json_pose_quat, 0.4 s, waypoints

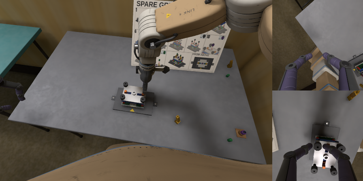R 401 -71 110, 0 0 -100, -99 16 0, 28, tips 0 -23 146, 0 22 146. L 308 398 219, 0 0 -100, 68 -73 0, 29, tips 0 23 146, 0 -22 146. Base. Head -5 60. Camera 87 -3 624, 50 -4 -87, -8 -100 0
{"right": {"position": [0.401, -0.071, 0.110], "rotation": [0.000, 0.649, -0.761, 0.003], "gripper": 0.028, "thumb": [0.000, -0.023, 0.146], "index": [0.000, 0.022, 0.146]}, "left": {"position": [0.308, 0.398, 0.219], "rotation": [0.000, 0.931, 0.364, 0.001], "gripper": 0.029, "thumb": [0.000, 0.023, 0.146], "index": [0.000, -0.022, 0.146]}, "base": [0.000, 0.000, 0.000], "head": [-0.085, 1.046]}

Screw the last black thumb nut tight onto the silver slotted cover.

{"right": {"position": [0.401, -0.070, 0.110], "rotation": [0.000, 0.931, -0.365, 0.002]}, "left": {"position": [0.308, 0.398, 0.218], "rotation": [-0.001, 0.931, 0.364, 0.002]}}
